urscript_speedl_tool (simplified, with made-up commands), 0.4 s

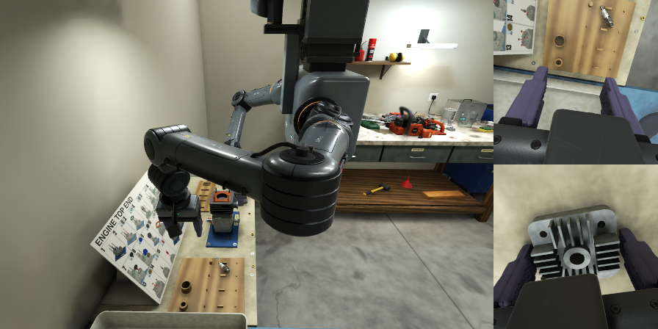R -41 757 1071, 0 100 0, -25 0 97, 94. L -164 469 511, 1 97 26, 100 -1 -2, 62. Base. Camera 772, 0 46 89, 100 0 0

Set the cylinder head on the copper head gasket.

right: speedl(in_tool([0.000, 0.000, 0.000, 0.00, 0.00, 0.00]), a=5)
right: rq_move(54)
left: speedl(in_tool([0.000, 0.000, 0.000, 0.00, 0.00, 0.00]), a=5)
left: rq_move(88)
set_base([0.000, 0.000, 0.000])
